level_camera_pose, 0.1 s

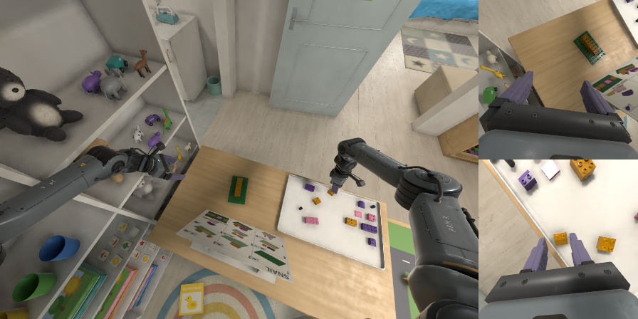R 524 816 293, 24 94 -25, -72 0 -69, 44. L -283 654 327, 49 83 27, 53 -4 -85, 94. Base. Camera 889, 0 87 50, 100 0 0
R631704323524594475428500431044 L429664332549583527553496415094 B500500500

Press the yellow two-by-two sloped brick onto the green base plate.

hold
